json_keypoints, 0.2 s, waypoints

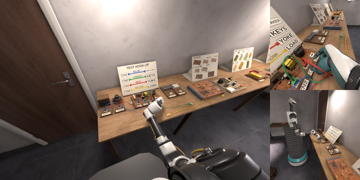R 526 -389 64, 68 1 -73, 7 -100 4, 13, tips 15 27 124, 15 66 125, 6 44 74, -10 41 66, -22 39 60. Base. Head -20 42. Camera 77 -31 694, 69 -25 -68, -34 -94 0
{"arm": {"points": [443.9, -390.7, 151.4, 524.9, -372.5, 63.1, 527.1, -405.3, 64.5], "thumb": [14.7, 27.2, 124.0], "index": [15.3, 66.4, 125.0], "middle": [6.1, 43.7, 73.9], "ring": [-10.1, 40.5, 66.3], "little": [-21.6, 39.0, 59.6]}, "base": [0.0, 0.0, 0.000], "head": [-0.348, 0.734]}

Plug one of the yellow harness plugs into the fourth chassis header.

{"arm": {"points": [455.9, -438.1, 170.7, 515.6, -406.8, 70.0, 521.6, -439.4, 68.9], "thumb": [14.2, 26.7, 124.1], "index": [14.8, 66.8, 124.9], "middle": [6.3, 43.8, 73.6], "ring": [-10.1, 40.5, 65.8], "little": [-21.1, 38.7, 58.8]}, "base": [-0.1, 0.2, 0.000]}
